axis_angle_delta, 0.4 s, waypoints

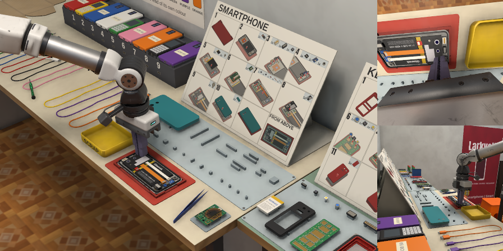R 719 -40 25, 2 0 -100, 13 99 0, 4. Camera -233 -897 949, 67 49 -56, 57 -82 -5

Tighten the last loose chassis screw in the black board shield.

position: 0.0 -0.2 -0.2; rotation: 0.01 -0.01 -1.00 57.0; gripper: 0.5
